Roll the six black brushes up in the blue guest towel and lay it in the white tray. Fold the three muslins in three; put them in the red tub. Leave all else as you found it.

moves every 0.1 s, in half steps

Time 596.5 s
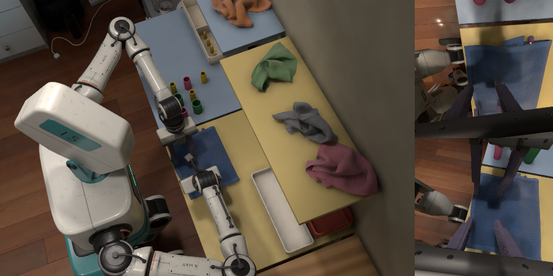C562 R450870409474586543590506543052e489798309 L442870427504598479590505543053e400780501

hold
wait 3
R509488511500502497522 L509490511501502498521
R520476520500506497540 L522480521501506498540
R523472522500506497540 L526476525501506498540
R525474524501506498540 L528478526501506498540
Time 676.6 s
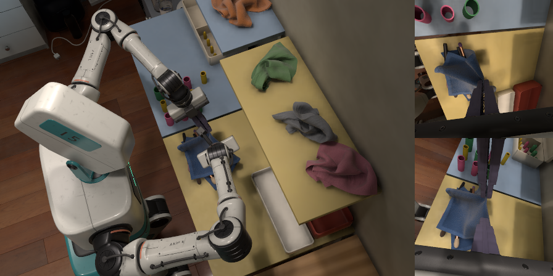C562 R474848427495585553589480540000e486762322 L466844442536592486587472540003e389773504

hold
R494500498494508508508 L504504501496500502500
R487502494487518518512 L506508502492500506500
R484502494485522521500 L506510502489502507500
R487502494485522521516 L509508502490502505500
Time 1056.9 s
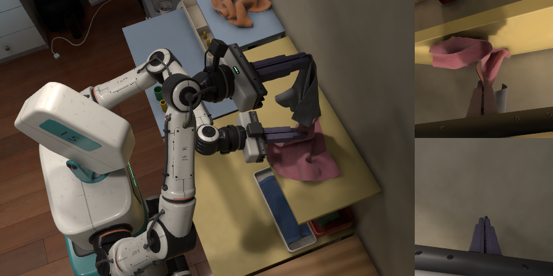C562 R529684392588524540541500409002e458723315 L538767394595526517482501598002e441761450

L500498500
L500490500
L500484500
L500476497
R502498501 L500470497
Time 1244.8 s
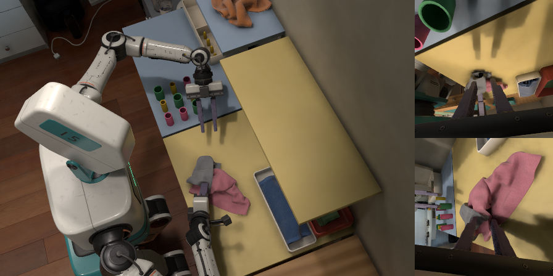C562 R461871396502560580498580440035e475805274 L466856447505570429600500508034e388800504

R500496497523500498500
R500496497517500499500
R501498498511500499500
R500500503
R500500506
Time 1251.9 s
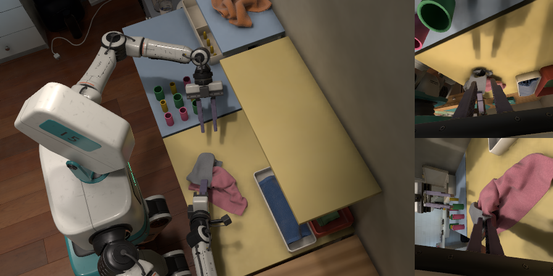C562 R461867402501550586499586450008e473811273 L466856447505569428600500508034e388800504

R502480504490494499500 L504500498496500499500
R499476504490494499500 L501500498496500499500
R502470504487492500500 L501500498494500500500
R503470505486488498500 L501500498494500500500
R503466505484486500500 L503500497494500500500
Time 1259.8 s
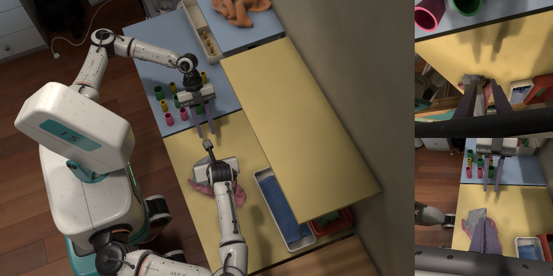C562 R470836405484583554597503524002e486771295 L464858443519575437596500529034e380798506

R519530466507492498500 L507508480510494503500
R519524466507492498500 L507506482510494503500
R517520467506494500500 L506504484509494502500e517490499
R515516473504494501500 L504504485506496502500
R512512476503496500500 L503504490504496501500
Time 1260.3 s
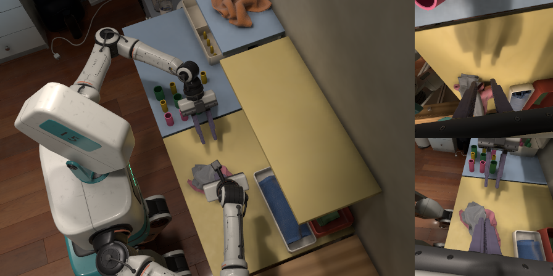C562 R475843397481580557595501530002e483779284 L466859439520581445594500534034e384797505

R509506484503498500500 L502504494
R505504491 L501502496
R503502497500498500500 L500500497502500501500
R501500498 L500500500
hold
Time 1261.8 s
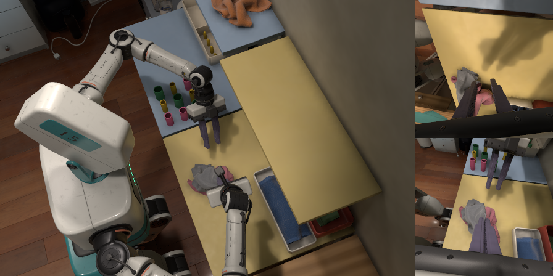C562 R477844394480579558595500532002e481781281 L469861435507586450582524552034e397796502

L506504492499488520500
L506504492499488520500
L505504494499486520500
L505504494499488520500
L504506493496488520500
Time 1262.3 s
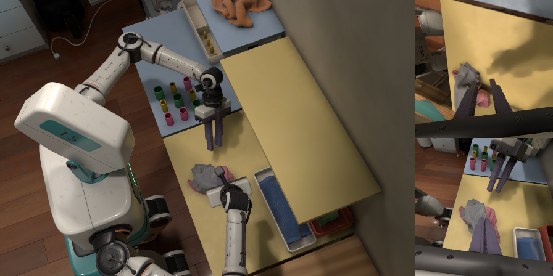C562 R477844394480579558595500532002e481781281 L470862433496586449569540560031e404796499

L504506493496488520500
L502506494496488520500
L504504493496490517500
L504506493496490517500
L502508494496492517500
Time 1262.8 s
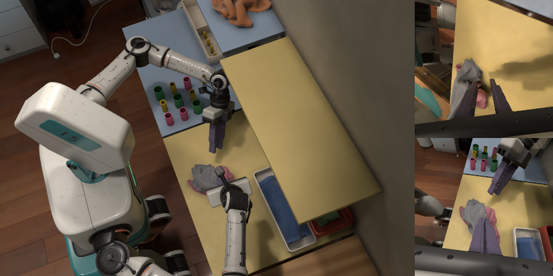C562 R477844394480579558595500532002e481781281 L471863431486582444554554565031e410798495

L502508494493492518497
L504510493492490519497
L504512493489488522500
L502512494490488521500
L502510494491492516500
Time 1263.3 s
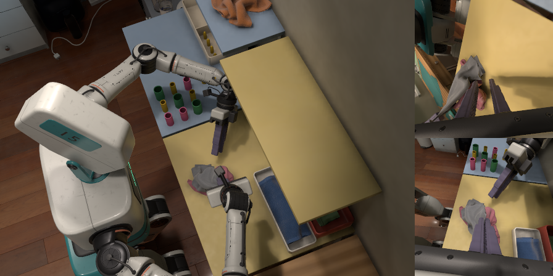C562 R477844394480579558595500532002e481781281 L472866430477573435537568564028e415802491

L501506496494496510500
L501504498498496506500
hold
hold
R500494503
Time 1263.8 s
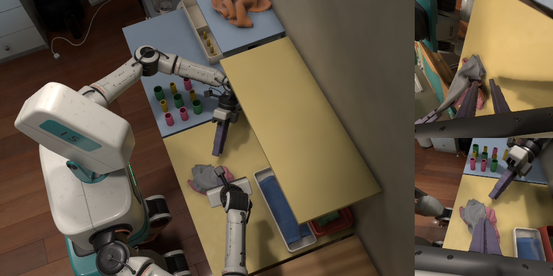C562 R477844394480579558595500532002e481781281 L472867429476570433532571563028e417804490

R502488504 L500500500
R502478507e502484507
R501470508
R501462511
R502460513
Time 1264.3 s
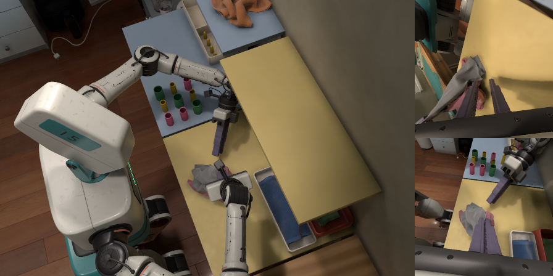C562 R477836396480579558595500532002e482777282 L472867429476571433533571563028e417804490

R501462511
R501464511
R501474508
R500484506
hold
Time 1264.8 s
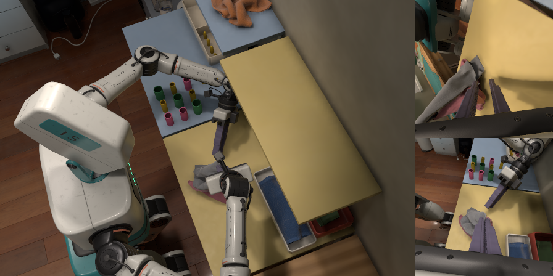C562 R477829399480579558595500532002e483774285 L472867429476571433533571563028e417804490

R500498500
hold
hold
hold
L501502498496498502500
L501502496493492505500
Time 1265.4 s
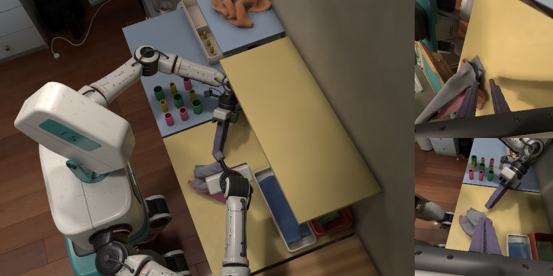C562 R477829399480579558595500532002e483774285 L472867429476570433532571562028e417804490

L501504496489486507500
L501506493485482505497
L501508493485482505500
L501508493485482505500
L502506494486484504500
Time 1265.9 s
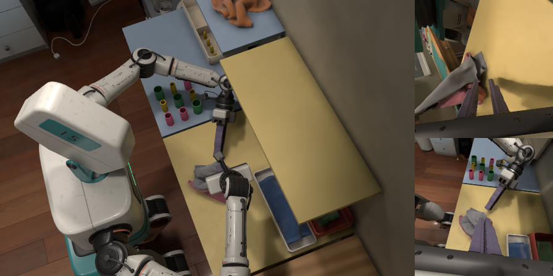C562 R477829399480579558595500532002e483774285 L473868427483559421519580557025e412809491

L501504496490490502500
L501500498496496502500
hold
L500500500
hold
hold
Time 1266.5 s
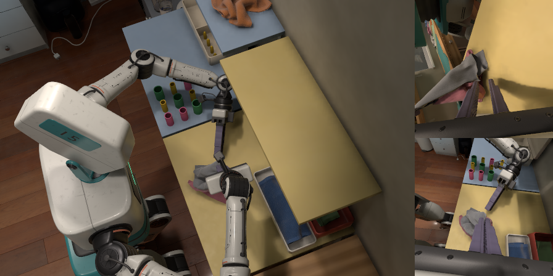C562 R477829399480579558595500532002e483774285 L473869427486556418515583554025e411811492

L500502497500504500500
L501502493499508502497
L499504486497516503500
L497508485497522503500
L496508480497522503500
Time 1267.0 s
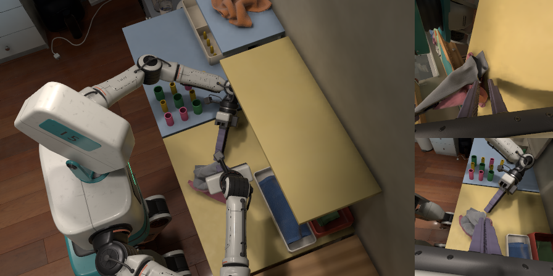C562 R477829399480579558595500532002e483774285 L473870424474553419520584550022e417812486

L493506478499520502500
L491506477499518502500
L491504477500514500500
L490502478500508500500
L490500484500506500500
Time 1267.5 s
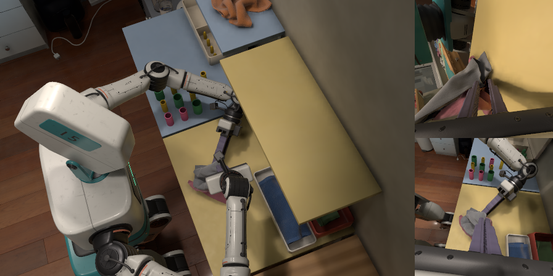C562 R477829399480579558595500532002e483774285 L470871418464553423525585546022e423813480

L492500488
L494500492
hold
hold
hold
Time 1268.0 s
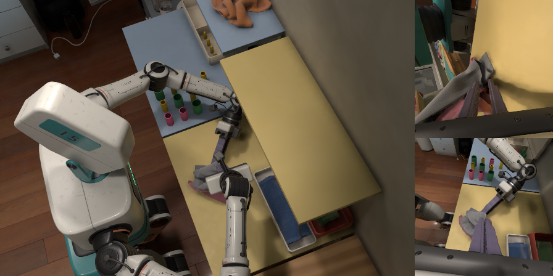C562 R477829399480579558595500532002e483774285 L469871416463553423526585546022e423813480

hold
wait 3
R503502500 L503500503
R503504500 L505500507
R503506497 L508500512
R504510495 L510500519
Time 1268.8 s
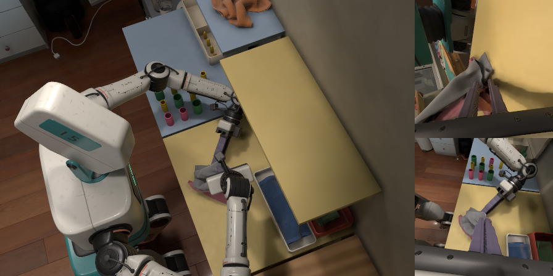C562 R478829398480579558595500532002e483775284 L470871418463553423526585546022e424813479

R508516494 L510500519
R509520492 L510500519
R509524489e496506492 L508500515
R510526488e496506492 L505500510
R510528488e496510489 L503502505
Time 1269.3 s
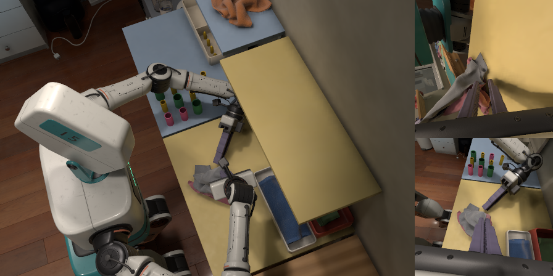C562 R480834396480579558595500532002e482777283 L472871422463553423526585546022e426813478

R509530487 L503502505
R509530487 L502500504
R508526488
R505518491
R502512494
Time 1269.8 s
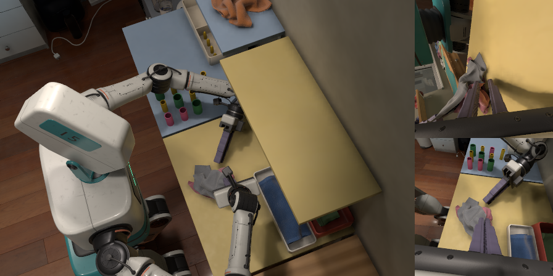C562 R482842393480579558595500532002e481780280 L473871423463553423526585546022e426813477

R503506497
hold
hold
hold
L500500503503500497500
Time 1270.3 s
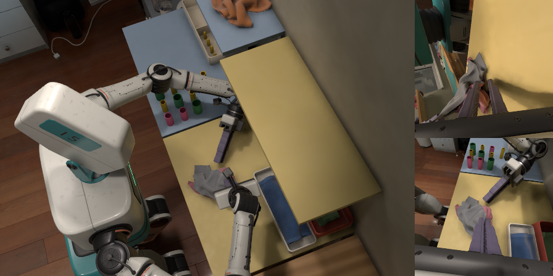C562 R482843392480579558595500532002e481781280 L473871423463553423526585546022e426813477

L500498503505502494500
L499496502509502489500e489478522
L497496500513504485500
L497496503514504483500
L497496503513504485500
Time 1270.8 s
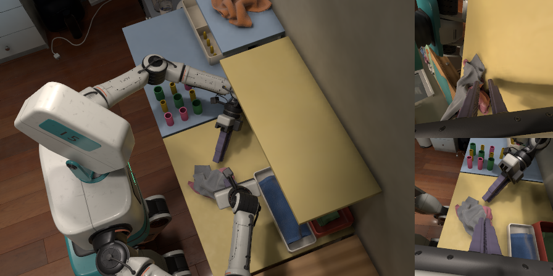C562 R482843392480579558595500532002e481781280 L472870424468565431537576554022e423808483

L499496502512504486500
L499496502510504485503
L497494500510506482500
L496494499511508481500
L497496500512508479500
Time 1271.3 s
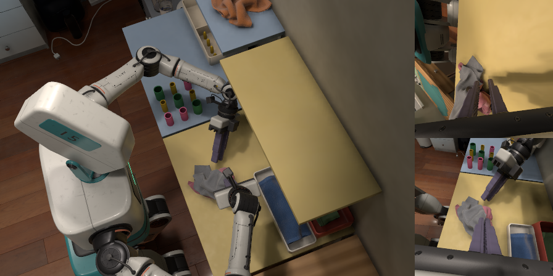C562 R482843392480579558595500532002e481781280 L472869424476576440552562559022e418803488

L497496500512508479504
L497496500511508478500
L498496499509510477500
L497496497508512478500
L497496497508510478500
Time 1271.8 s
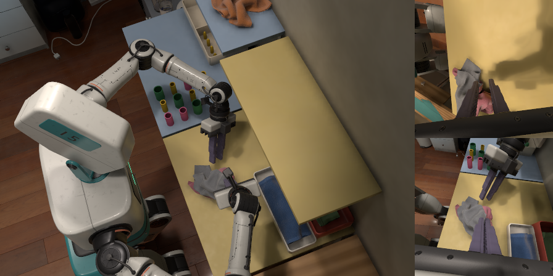C562 R482843392480579558595500532002e481781280 L471868423489586450569543558026e414799493

L497496497508510478500
L496498499507512477500
L494498498505512478500
L495498496505512478503
L497498497504510480500
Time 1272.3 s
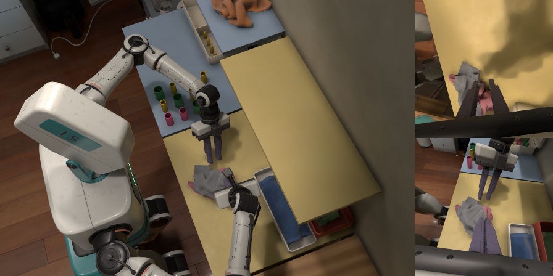C562 R482843392480579558595500532002e481781280 L470867423503590456582523552027e408797497

L497498497503510484500
L497498497502510486500
L497498497502508486500
L497498497502508486500
L498498499502508488500
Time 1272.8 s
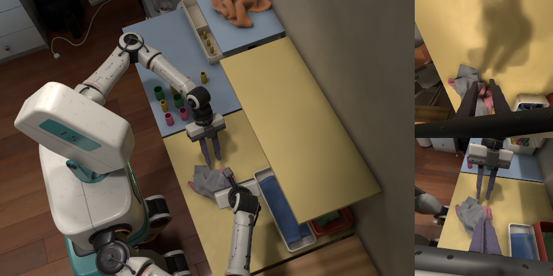C562 R482843392480579558595500532002e481781280 L469867422512590457588510546029e404797499

L500500497
hold
hold
hold
L494500500500500500497
L488502498501502498491
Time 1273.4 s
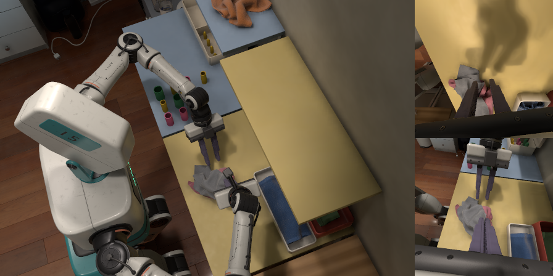C562 R482843392480579558595500532002e481781280 L468867422513590457589509544029e403797499

L480504496503504497500
L471506494503506497484e490492505
L467510493504508495500
L464514490504508495496
L462520489504508495500
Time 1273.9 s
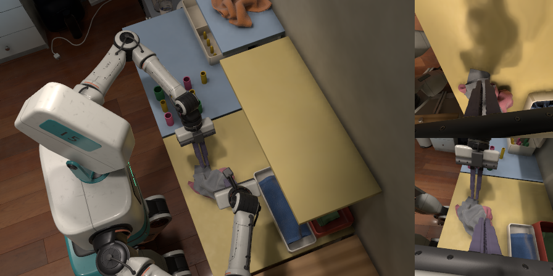C562 R482843392480579558595500532002e481781280 L460870420513590460592504539008e400796501

L465526489507508495500
L475526492505506497500
L484526494503504497500
L493522499
L498514499500500500500
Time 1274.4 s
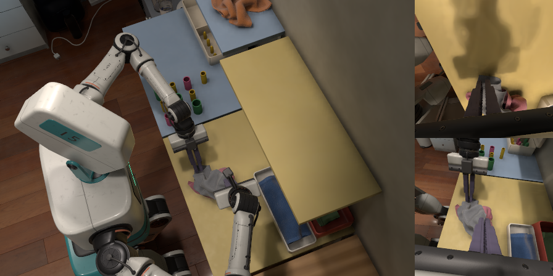C562 R482843392480579558595500532002e481781280 L455876418515591462594500535008e399799501

L500508500
L500506500500500500497
L496504502
L490502505
L479502509502500501508
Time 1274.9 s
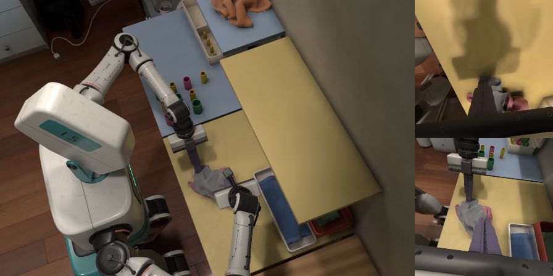C562 R482843392480579558595500532002e481781280 L454877419515591462594499535000e398800501

L471502512
L464502514
L460502516
L459502518
L459502518499500502500
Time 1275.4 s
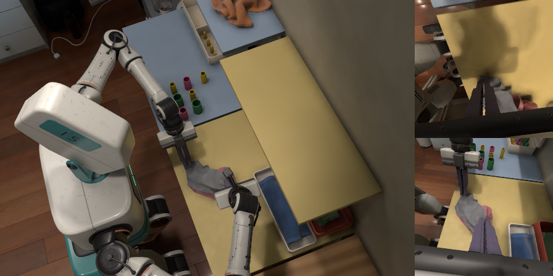C562 R482843392480579558595500532002e481781280 L444877423515591462594500535005e388799504

L461502514
L468502512
L477502509
L485502505
L492498504
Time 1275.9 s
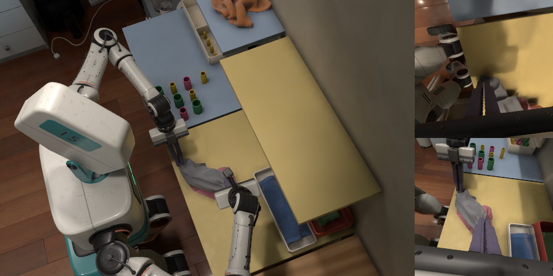C562 R482843392480579558595500532002e481781280 L437877425515591462594500535006e379797506

L499494502500500500503
L503484500500500500500
L504476501500500500506
L512472502
L521470503500498500514
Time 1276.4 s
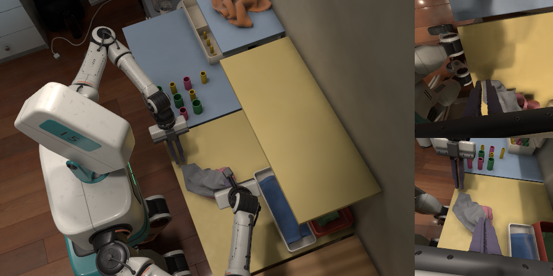C562 R482843392480579558595500532002e481781280 L439871426515591462594500535019e379796506

L544472503500496500500e531484497
L563476503500494500506
L568484503500494500500
L564490502500494500503
L556496503500496500500
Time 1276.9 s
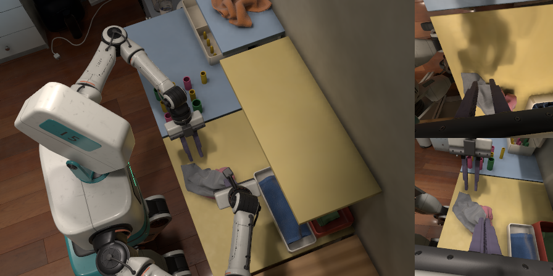C562 R482843392480579558595500532002e481781280 L455867426516591463592500540029e390794504

L550498503500496500500
L537500503
L523500501
hold
L503500500
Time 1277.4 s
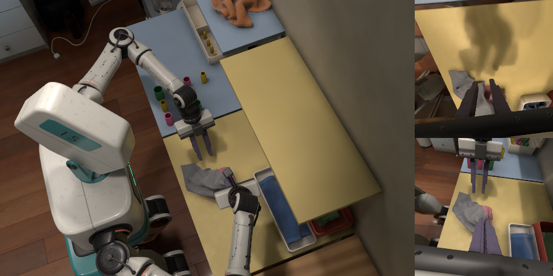C562 R482843392480579558595500532002e481781280 L462866427516591463591500541029e396794503

hold
hold
L502502494498500499500
L504506485497500497500
L505512475494500498500
L507518467491500498500
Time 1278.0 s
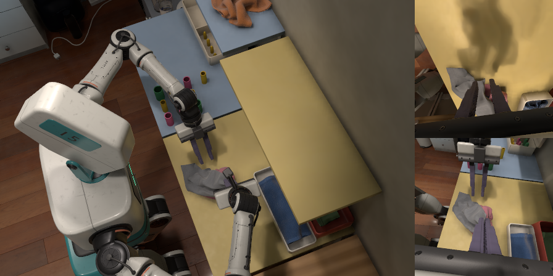C562 R482843392480579558595500532002e481781280 L463868423518590460591500541029e397796502

L511520465491502495500
L510522467490502494500
L505524475491502495500
L503524484493502496500
L502520491494502498500
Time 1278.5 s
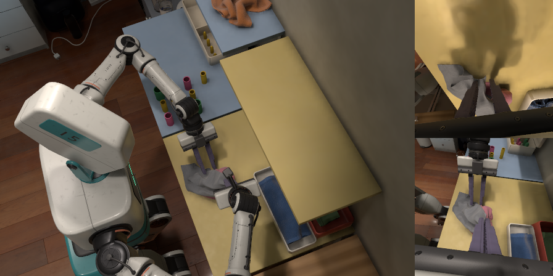C562 R482843392480579558595500532002e481781280 L465875416521586452592500540029e399801500

L501516496
L500512497498502499500e504498498
L500508497e504498498
L500504500
hold
hold
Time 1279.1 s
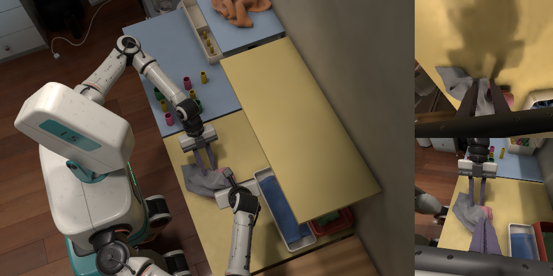C562 R482843392480579558595500532002e481781280 L465876415521585451592500538029e399802500

L499504502500500500494
L497504500500500500490
hold
L496504499502500501485
hold
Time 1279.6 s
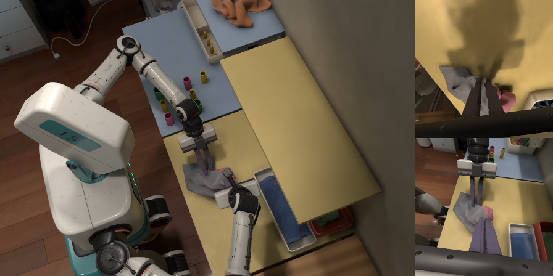C562 R482843392480579558595500532002e481781280 L464876415520585451592500538013e399802500

L497504500500500500496
L494504500
L494504500500500500497
hold
L497504500
L496504499
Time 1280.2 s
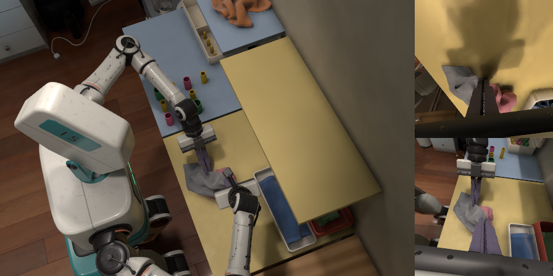C562 R482843392480579558595500532002e481781280 L464876415521584450592500538003e398802500

hold
L496504499502500501500
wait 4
L497502500
L497500500
R500498500 L496494502
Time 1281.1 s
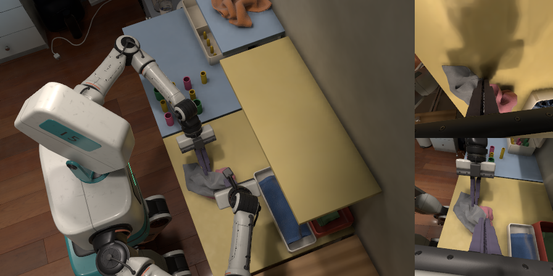C562 R482843392480579558595500532002e481781280 L463876415520585451592500538003e398802500

L497488503
R499496502 L497480503502500501500
R499494502 L499474504
R497492500 L499466507503500500500
R496490502 L495462509
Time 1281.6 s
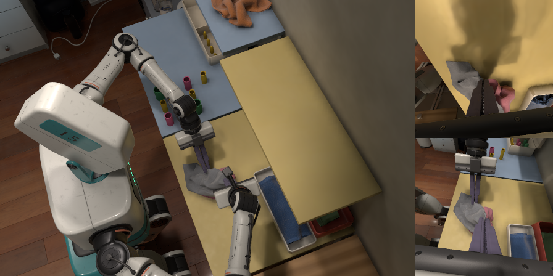C562 R482842392480579558595500532002e481780280 L463870416520585452592500538003e397799501

R495484503503500500500 L493454515502500501500
R493476505 L492446522503500503500
R490468505504498501500 L489438528504500501500
R488464508506498502500 L487432534504502501500
R487460510506498502500 L483430541503502503500
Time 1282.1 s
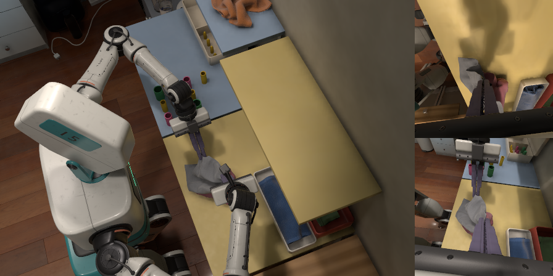C562 R480835394479577561595500532002e480779279 L460855423519587455592499538003e392792504

R485458511506498502500e499486502 L484428544503502503500e466464513
R485462511506498502500e499486502 L484432544503502503500
R482468511506498502500e499488502 L484436544503502503500
R481472516504498501500e502490507 L485440545503502503500
R480474517504498501500 L485442545
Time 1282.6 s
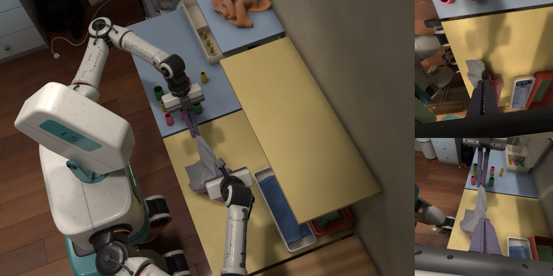C562 R475825397477574564594500534002e480776280 L455836435517589457593500537003e382784506

R480476520 L487448546502502501500
R480478520504498501500 L485452545
R483480520 L488456542502500501500
R482484519 L489462541504500501500
R483486517502500501500 L489468538
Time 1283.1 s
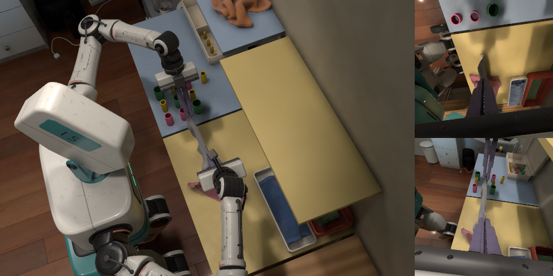C562 R470819403476572566594500535002e482773283 L452823447516589458593500536003e375782507

R486488514 L490472533
R488492511500498500500 L492476528
R492494509500498500500 L495482522502502501500
R496496505 L496488517
R499498502 L498494512
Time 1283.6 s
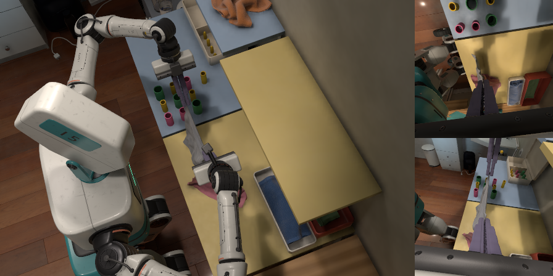C562 R467817406475570566594500535002e483772286 L450817453515590458594500535003e373781507

L498498509
L499500504
hold
hold
R501502496
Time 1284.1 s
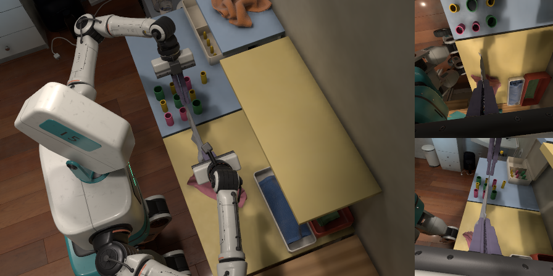C562 R467816407475570566594500535002e483772287 L450817453515590458594500535003e373781507

hold
hold
hold
hold
hold
